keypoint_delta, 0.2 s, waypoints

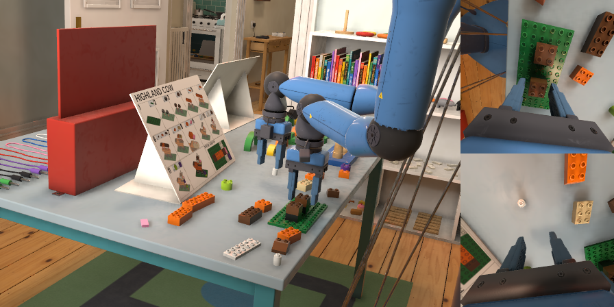R 147 458 1482, 0 100 0, 83 0 -56, 49. L 216 475 1260, 0 100 0, -91 0 42, 49. Base. Camera 520, 2 29 96, 100 -7 0

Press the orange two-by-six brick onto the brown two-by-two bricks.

R483493482499499491491499496 L493477495501500499501500499 B500500500
